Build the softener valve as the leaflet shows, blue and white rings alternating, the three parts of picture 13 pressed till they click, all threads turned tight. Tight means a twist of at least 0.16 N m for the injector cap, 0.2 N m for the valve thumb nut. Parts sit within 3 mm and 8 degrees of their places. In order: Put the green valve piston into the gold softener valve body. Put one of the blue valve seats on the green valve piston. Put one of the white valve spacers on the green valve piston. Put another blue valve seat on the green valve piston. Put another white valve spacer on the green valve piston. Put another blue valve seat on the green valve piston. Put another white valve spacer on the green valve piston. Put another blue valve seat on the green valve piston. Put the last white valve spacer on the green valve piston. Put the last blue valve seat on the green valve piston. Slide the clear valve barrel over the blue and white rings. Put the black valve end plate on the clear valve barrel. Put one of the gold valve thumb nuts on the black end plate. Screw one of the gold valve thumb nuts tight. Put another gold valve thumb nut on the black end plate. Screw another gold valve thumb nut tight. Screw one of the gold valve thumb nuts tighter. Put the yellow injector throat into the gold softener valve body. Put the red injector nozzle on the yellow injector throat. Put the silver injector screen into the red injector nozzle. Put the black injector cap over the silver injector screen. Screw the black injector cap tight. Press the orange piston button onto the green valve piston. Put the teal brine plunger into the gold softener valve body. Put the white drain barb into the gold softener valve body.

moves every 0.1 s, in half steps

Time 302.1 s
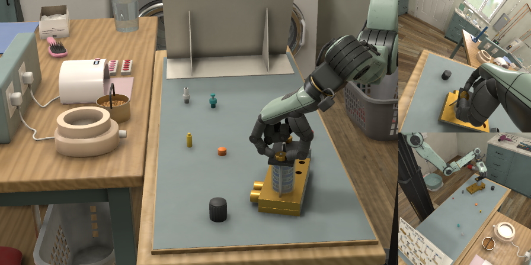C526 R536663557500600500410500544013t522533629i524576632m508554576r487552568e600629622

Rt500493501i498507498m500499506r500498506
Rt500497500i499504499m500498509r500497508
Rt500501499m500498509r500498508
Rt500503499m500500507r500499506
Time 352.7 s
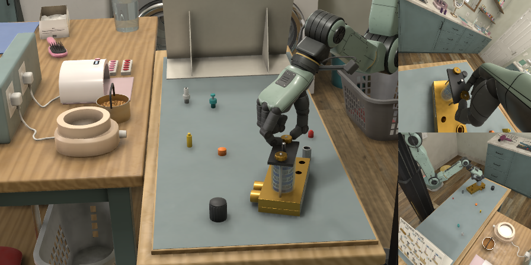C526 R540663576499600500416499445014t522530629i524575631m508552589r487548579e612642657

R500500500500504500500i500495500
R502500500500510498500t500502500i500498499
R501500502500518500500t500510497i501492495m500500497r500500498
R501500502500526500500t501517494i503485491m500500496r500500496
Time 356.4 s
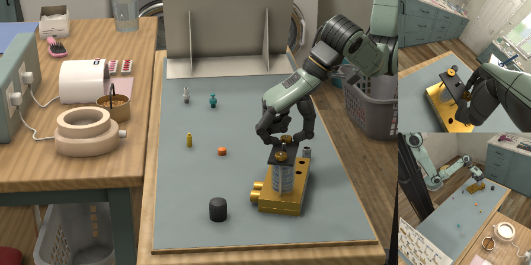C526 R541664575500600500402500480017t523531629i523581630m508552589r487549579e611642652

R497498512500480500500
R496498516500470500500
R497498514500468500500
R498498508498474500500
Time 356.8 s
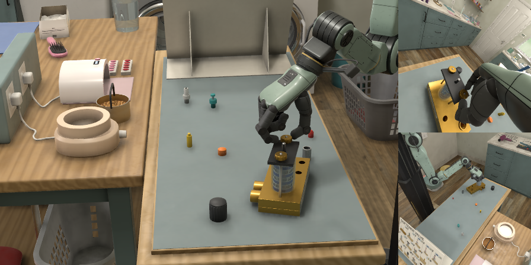C526 R540663577500600500408500460017t523531629i523581630m508552589r487549579e612642656

R500498502498486500500
hold
hold
hold
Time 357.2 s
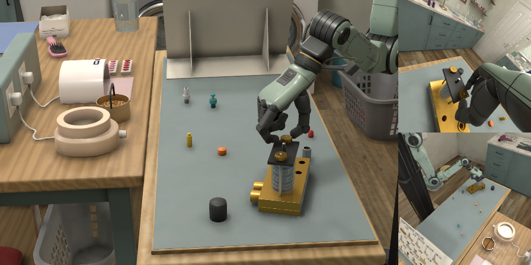C526 R540663577500600499410500456017t523531629i523581630m508552589r487549579e612643657

R501502496t499503500i500497500
R500504492502500499500t500504500i501495500
R500502492t500504500
Rt500498500i500495500
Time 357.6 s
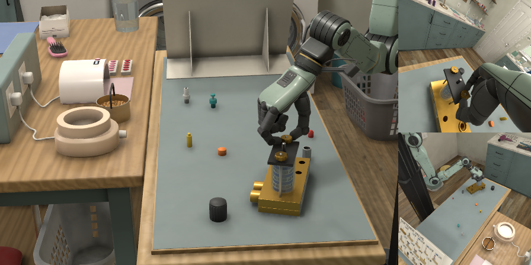C526 R541664576501600501410501456012t522533629i524577630m508552589r487549579e612642656

Ri500496501
Ri500495501
Rt501503499i501498499
Rt502511496i502492495m500500497r500500497
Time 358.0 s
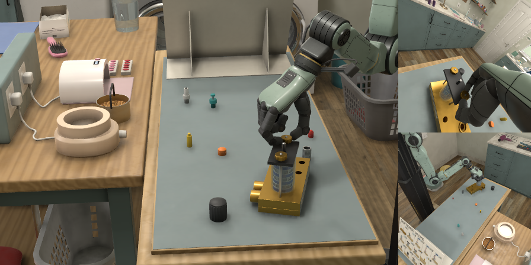C526 R540664576501600501410501456011t522533629i524573631m508552589r487549579e612642656

Rt502517493i503486491m500500496
R500500500t502518492i503484491m500500496r500500496
Rt501518493i503482491m500500496r500500497
Rt501518492m500500496r500500497
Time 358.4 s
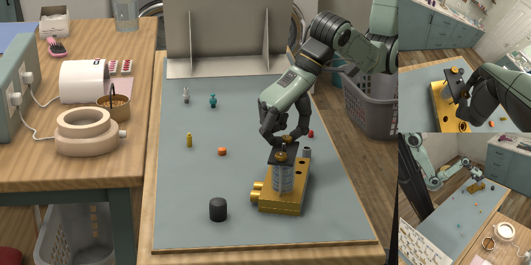C526 R541664576500600500410500456009t523535629i524573630m508553583r487549575e612642656

R500500500500502500500m500500496r500500497
R500500500500516500500m500500496r500501497
R500500500500530500500m500500496r500501497
R500500500500538498500
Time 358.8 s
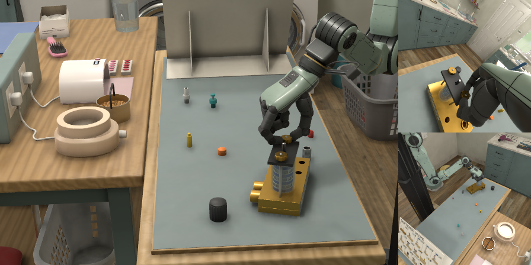C526 R541664576500600500404500471008t521536629i524574631m508553578r487550571e612642655

R500500500500536498500m500501497r500501497
R500500500502522499500
R500500502502508499500
Rr500501499
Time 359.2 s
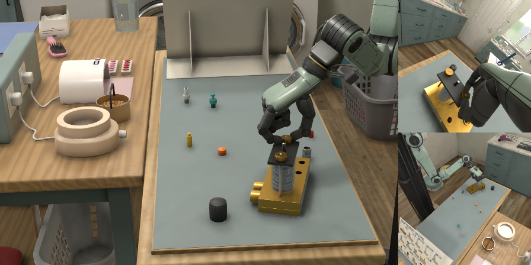C526 R541663576500600500401500484009t518536629i525574631m508554576r487551568e611642652

hold
R500502502500504498500
R499502504500518498500
R500502506500532498500t507518491
R500500506500538498500
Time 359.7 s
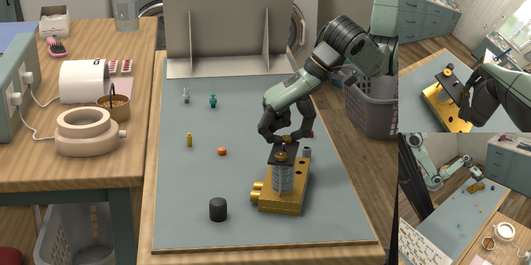C526 R541664576500600500400500496008t518536628i525573630m508554576r487551568e611641650

R501500504500538498500
R501500504502524499500
hold
R499498496
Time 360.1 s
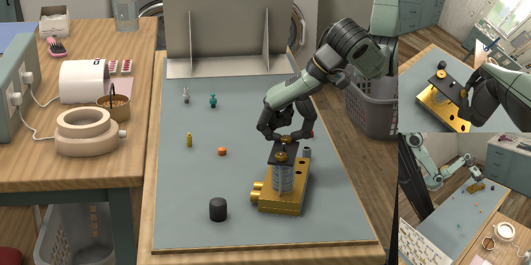C526 R541664577500600500401500514007t520537628i524572630m508554576r487551568e609640647

R499498494500500500500
R500500498
hold
hold
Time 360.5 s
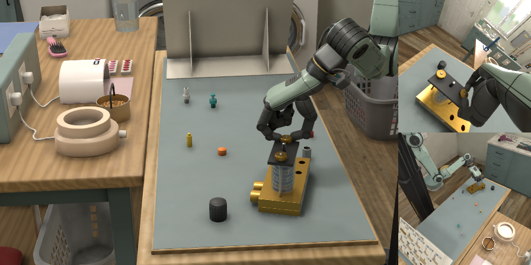C526 R541664578500600500401500514007t520537628i524572630m508554576r487551568e610640647

hold
Rt506514494i503486493
Rt502506498i501494498
Rt499500500i499500500
Rt499499500i499500500
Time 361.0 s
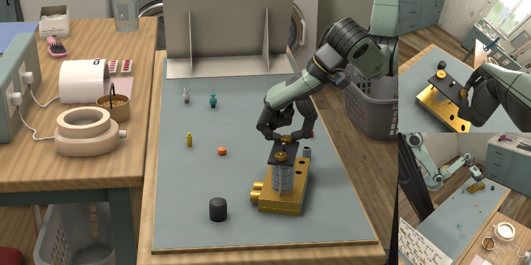C526 R541664577500600500401500514009t519536629i524574631m508554576r487551568e610640647

R499502498i500500499
Rt501499499
Rt502497500i500501499
Rt502493501i499506499m500499503r500499502
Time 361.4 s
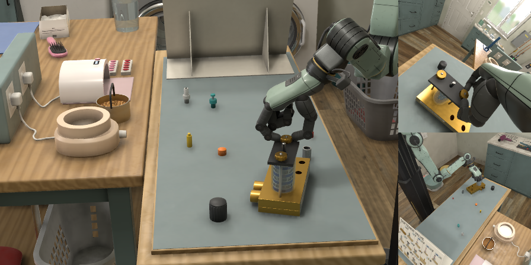C526 R541664577500600500401500513012t520533628i524575630m508554576r487551568e609640647

Rt503493501i499508500m500499507r500498506
Rt502497500i499506501m500498509r500497508
Rt501502500i499501501m500500507r500498508
Rm500500506r500499505
